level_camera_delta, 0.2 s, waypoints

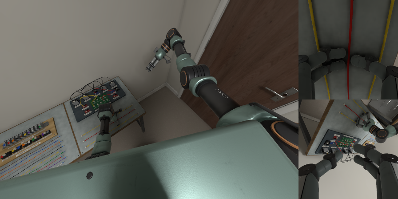R -2 483 536, -63 70 -33, -11 -50 -86, 19, tips 0 -19 145, 12 17 146, -12 17 147. L -277 813 274, 0 100 0, 56 0 -83, 8, tips 0 13 129, 12 -12 130, -12 -12 130. Base. Camera 812, 0 86 51, 100 0 0

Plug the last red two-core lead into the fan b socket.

R500500500500500500499t500500500i500501500m500500500 L500504499500500500493t500497500i500504501m500505500 B500500500
